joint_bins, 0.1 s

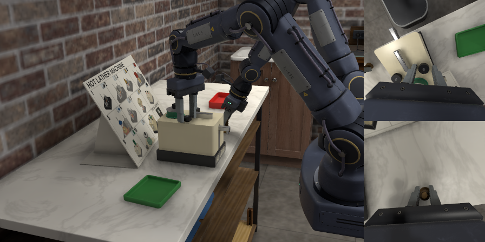R joints -24 30 -33 121 -30 8 28, 475 -248 34, 42 -4 -91, -11 -99 0, 23. L joints -22 42 6 76 -23 73 -173, 516 36 152, 0 0 -100, 47 89 0, 39. Torso joints 511. Base. Camera 132 1123 555, 32 -88 -34, -94 -34 -3

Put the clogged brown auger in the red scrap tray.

126 123 129 127 128 134 127 1 128 125 128 125 129 134 130 91 128 128 128 128
